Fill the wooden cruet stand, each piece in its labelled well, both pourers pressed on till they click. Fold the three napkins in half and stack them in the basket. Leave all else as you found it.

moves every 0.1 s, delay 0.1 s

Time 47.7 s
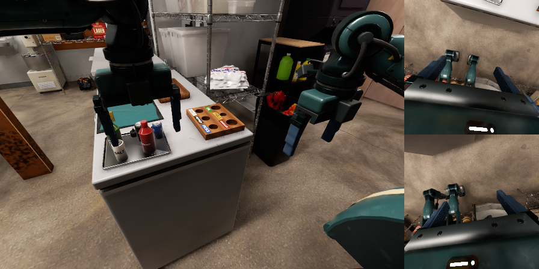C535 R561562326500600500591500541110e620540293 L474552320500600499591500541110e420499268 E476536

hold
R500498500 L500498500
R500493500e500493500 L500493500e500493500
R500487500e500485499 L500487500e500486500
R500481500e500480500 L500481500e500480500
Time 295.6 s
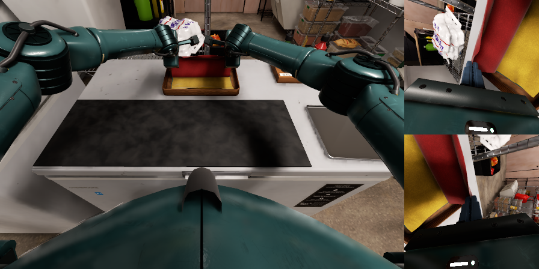C552 R525588417500564577500423564002e568546313 L475590417500563577500577437002e437534313 E500552

R500508491497500500500 L500507490496500500500
R500509490497500500500e507499499 L500508489496500500500
R501509489496500500500 L500509489496500500500
R500508489496500500500 L500509490496500500500
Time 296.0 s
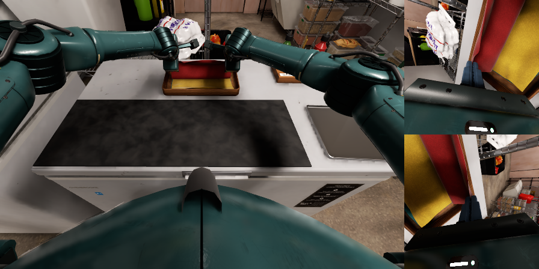C552 R526592413500567574500426567002e571546313 L475593413500568574500574432002e434534313 E500552

R500508490496500500500 L500508490496500500500
R500509490496500500500 L500509489496500500500e497497500
R500509489496500500500 L500509489496500500500
R500509489496500500500 L501508489496500500500
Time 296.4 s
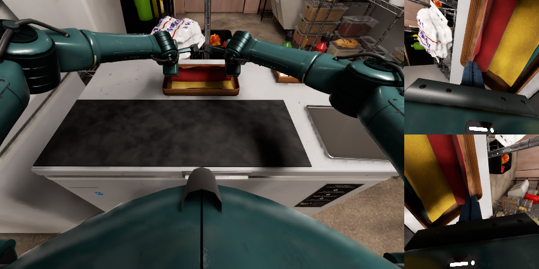C552 R526595409500571570500430571002e573547312 L475597408500572570500570428002e433533313 E500552

R500509489495500500500 L500509489495500500500
R501509490495500500500 L500509489495500500500
R500509490495500500500 L500509490495500500500
R500508490495500500500 L501508491496500500500
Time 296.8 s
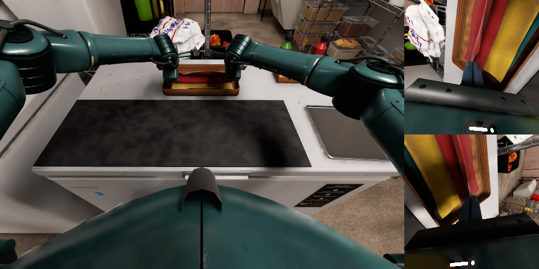C552 R526599404500576565500435576002e575548312 L475601404500576565500565424002e431534312 E500552

R500507492496500500500 L501507492496500500500
R501505494497500500500 L500505493497500500500
R500504495 L500503495498500500500
hold
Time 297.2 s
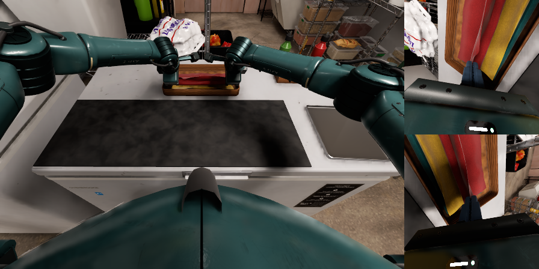C552 R526601401500579562500438579002e576549311 L475603401500579561500561421002e430534312 E500552

hold
hold
hold
R500500498 L500501498
R500501496 L500502496
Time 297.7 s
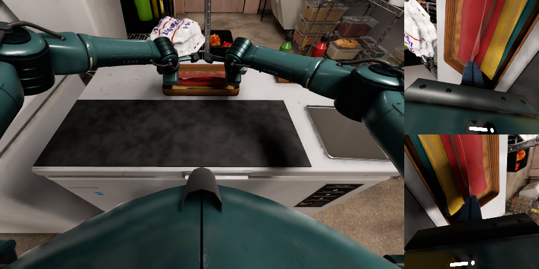C552 R526602401500579562500438579002e576549311 L475603401500579561500561421002e430534312 E500552

R501501495 L500501495
R501501495 L500501496
R501501495 L500501495500501500500
R500502495 L500501495
